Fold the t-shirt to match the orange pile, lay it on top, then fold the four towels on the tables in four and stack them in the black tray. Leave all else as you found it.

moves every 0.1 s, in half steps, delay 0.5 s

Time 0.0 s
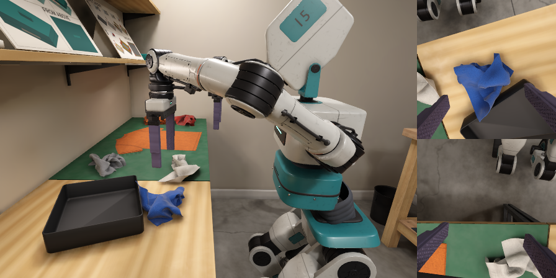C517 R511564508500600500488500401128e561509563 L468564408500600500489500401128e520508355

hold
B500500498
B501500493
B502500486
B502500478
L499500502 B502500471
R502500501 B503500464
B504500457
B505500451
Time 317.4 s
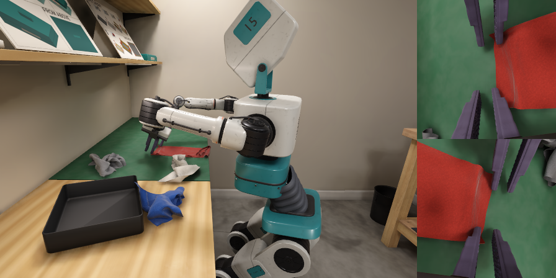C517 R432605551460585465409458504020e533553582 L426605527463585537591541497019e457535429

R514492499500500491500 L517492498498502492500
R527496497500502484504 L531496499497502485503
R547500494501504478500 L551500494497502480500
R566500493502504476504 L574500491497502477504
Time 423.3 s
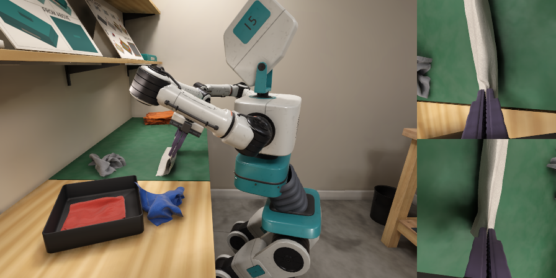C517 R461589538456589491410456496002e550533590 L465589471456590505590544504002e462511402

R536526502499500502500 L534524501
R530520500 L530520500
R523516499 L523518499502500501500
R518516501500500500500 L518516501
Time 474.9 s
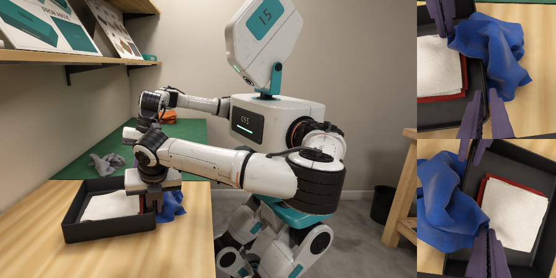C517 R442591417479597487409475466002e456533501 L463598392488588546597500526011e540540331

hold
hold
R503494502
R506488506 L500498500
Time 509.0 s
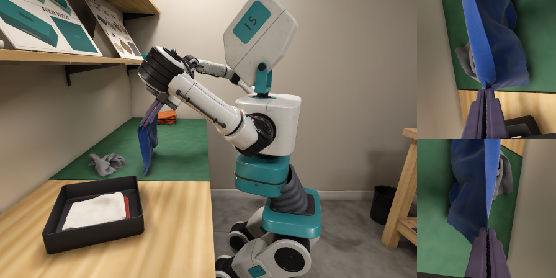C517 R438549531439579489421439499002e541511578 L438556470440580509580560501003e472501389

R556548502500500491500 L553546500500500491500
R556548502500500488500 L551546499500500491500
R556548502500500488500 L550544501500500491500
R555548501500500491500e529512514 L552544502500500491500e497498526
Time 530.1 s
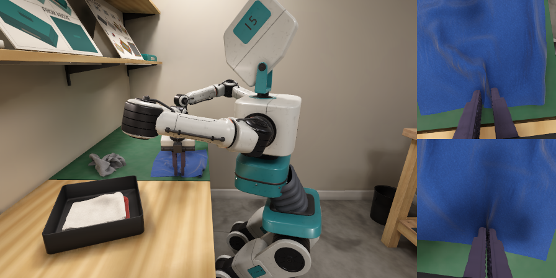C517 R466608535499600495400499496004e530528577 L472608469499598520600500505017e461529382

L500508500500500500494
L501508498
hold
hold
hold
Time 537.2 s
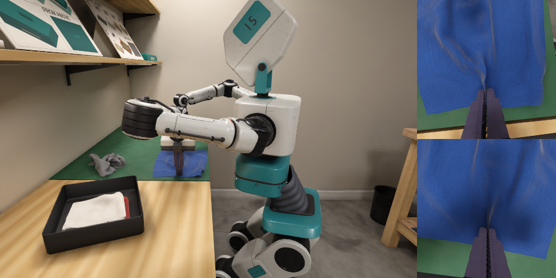C517 R466608535500600495400500495002e529528577 L471607469499598520600500505003e461529382

R499472502498498499500 L499472502
R499470502 L497468501498498499500
R497466501500498500500 L497466501
R498462499 L497462501499498502500
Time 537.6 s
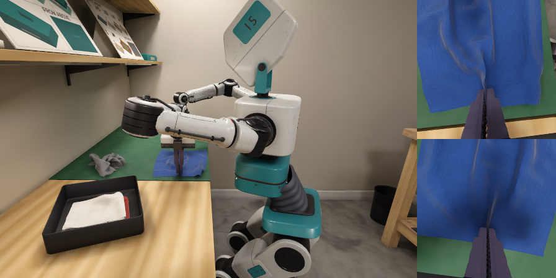C517 R466605535500600495400500495002e530527577 L471604469499598520600500505003e461528381

R497460501499498502500 L496460500
R492454502499500506500 L491454500499500506500
R489450503500502509500 L486450501499502511500e511470501
R485448503500502512500 L483448502500502512500e512468502
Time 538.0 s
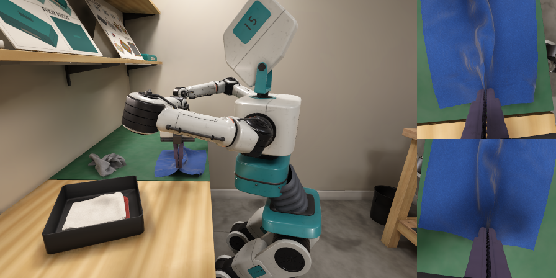C517 R466598535500600494400500494002e530525577 L471598469499598520600500507003e462525381

R480446503499500513500 L478446502499500511500
R476448502499500511500 L474448501499500511500
R473452503499502511500 L471454502498502512500
R471460502499502513500e506482494 L469460503499502513500
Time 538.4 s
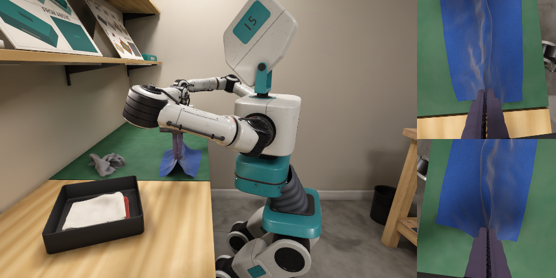C517 R465589536497600494400497493002e532522577 L469588469495598519600503507003e463521381

R470466504501500514500 L467466502499500513500
R467470502499500513500 L463470500499500513500
R462474502498502515500 L460474503499502513500
R461478504499502513500 L458478502499502513500
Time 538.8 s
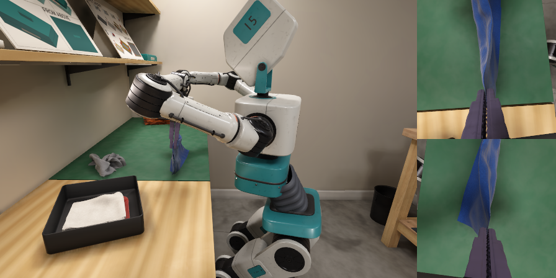C517 R460577536489599493401488494002e534518576 L465577470487597519599512506003e466515382

R460480503499500513500 L461478501499500513500
R461484501500500512500 L461482501500500512500
R463486500500502512500 L462486502501500510500
R467488502500502509500 L465490501500500509500e502494501
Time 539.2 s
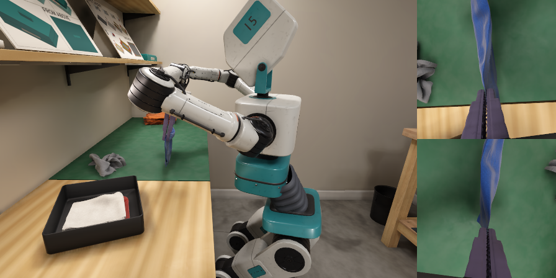C517 R453570537479597493402479495002e534515575 L457569470478596518598522505003e467512383

R474492501499500506500 L470492500498500508500e503492502
R484496500500500504500 L484496500
L496500500
L500500500502500501500
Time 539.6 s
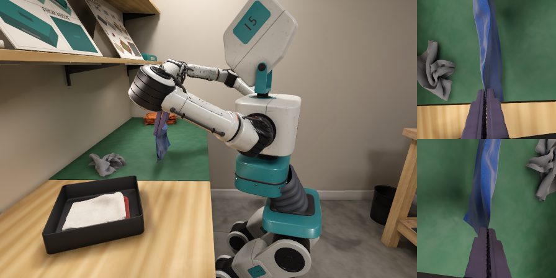C517 R445566537470595493405470496002e532514573 L448565470469593518595530505003e467511383

hold
hold
hold
L500500500
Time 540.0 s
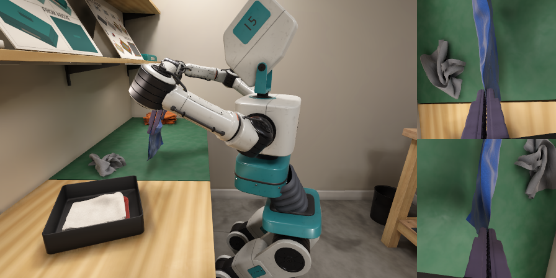C517 R440564537466594493406466496002e530515572 L443564470466592518594534504003e468511384

hold
hold
hold
hold
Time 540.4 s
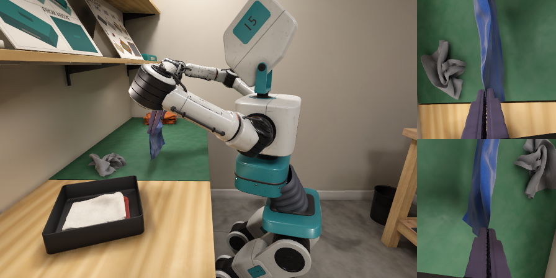C517 R440564537466594493406466496002e531514572 L443564470465592518594535504003e468511383

hold
hold
hold
hold
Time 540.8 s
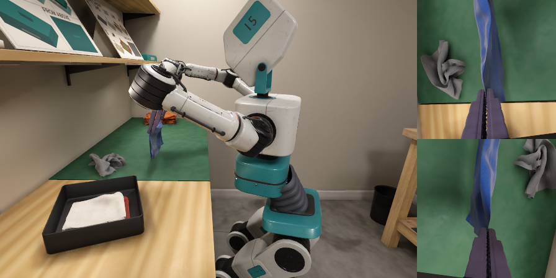C517 R440564537466594493406466496002e531514572 L443564470465592518594534504003e468511383

hold
hold
hold
hold
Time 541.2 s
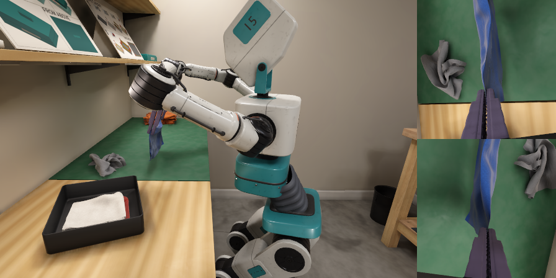C517 R440564537466594493406466496002e531514572 L443564470465592518594534504003e468511383

R500508500 L500508500
R500516500 L500514500498500499500
R502520501 L502520501497500501500
R503520502499498502500 L503522499497500501500
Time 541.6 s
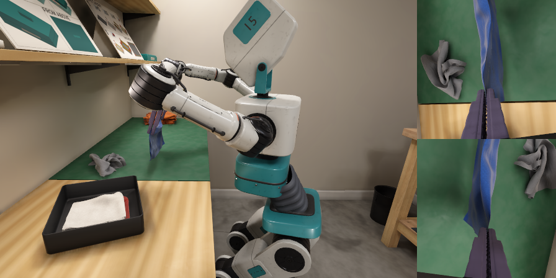C517 R440564537466594493406466496002e531514572 L443564470465592518594534504003e468511383

R504522500 L505522498497500501500
R507524499 L507522499497498501500
R512524500 L511524501
R515524502499500502500 L515526502
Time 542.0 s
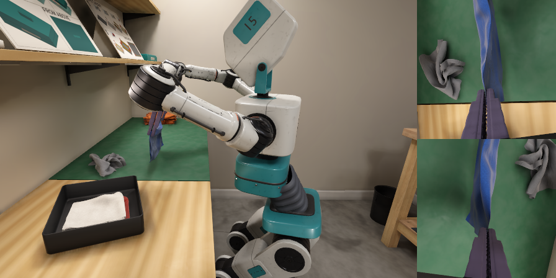C517 R440566537466594493406466496002e531515572 L443566470466592518594534504003e467511383

R524524502 L525524500
R534524501e528498520 L535524499499500502500
R543524501e533500523 L542524498
R546526500 L546526500
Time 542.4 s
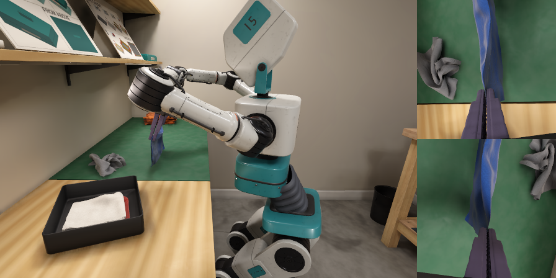C517 R441571537465594492406465496002e532517575 L444570470465592516594535504003e466512384

R546532500500500500500 L545530502
R546536500 L545536502
R545540502 L546540500500500500500e496496519
R543540501499500502500 L546540500
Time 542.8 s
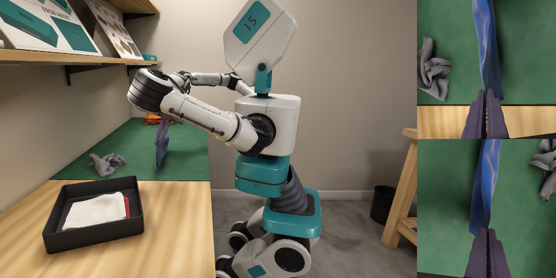C517 R446576538465593492407464496002e536518579 L449576470464592515593536504003e466513385

R544540499 L543540501
R546540500 L543540501
R543536501 L544536499500500500500
R543532501 L543532501
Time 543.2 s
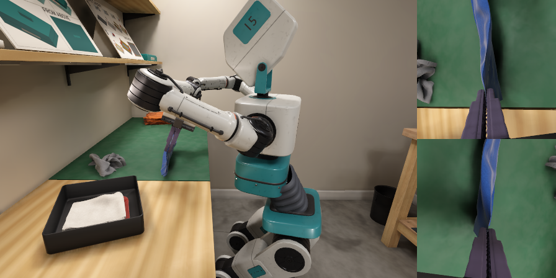C517 R458584538464593492407464496002e543521584 L461583471464592515593536504003e465513388

R541532500 L541530500
R538530501 L538530501
R534526501e523506508 L534526501
R530522500 L530524500
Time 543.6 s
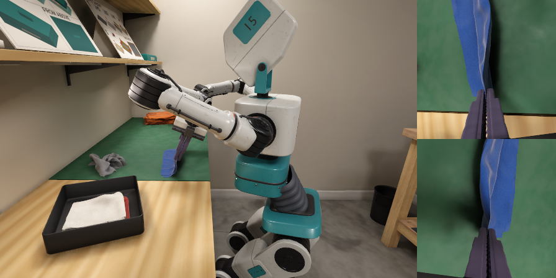C517 R466592538463593492407463496002e551525589 L469591471463592515593536504003e464513393

R522518501 L523520499
R518518501 L519516499
R516516500 L516514500
R512512500 L513512501e503498520
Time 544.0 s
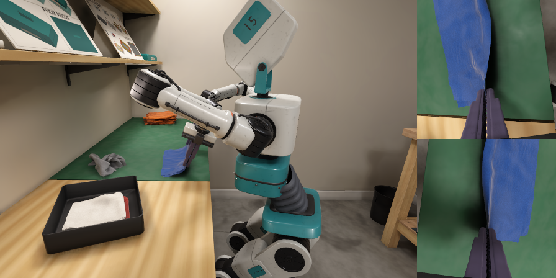C517 R476599538463593492407463496002e557528592 L479599471463592515593537504003e462513402

R509510500 L509510500
R507508499 L506508501
R504504500
hold
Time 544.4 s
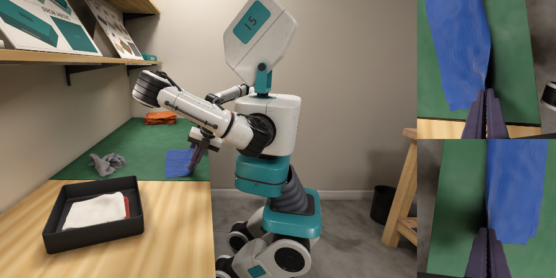C517 R481604538463593492407463496002e560530593 L484603471463592515593537504003e461514408

hold
hold
R500500500500500500512 L500500500500500500511
hold
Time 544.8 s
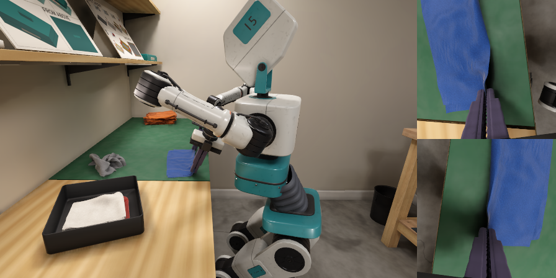C517 R483605538463593492407463496002e562531594 L486605471463592515593537504003e461514411

hold
hold
hold
hold
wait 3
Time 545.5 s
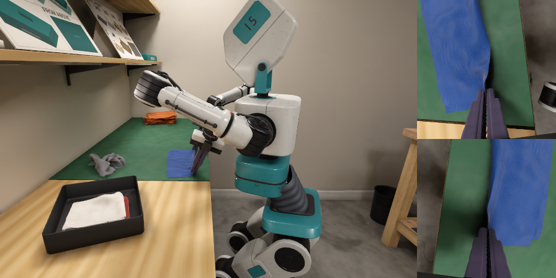C517 R483606538463593492407463496002e562531594 L486605471463592515593537504009e461514412

hold
R502498501 L502496501
R503492502501500498500 L505492498499500497500
R506488501502500497500 L506488497498500495500
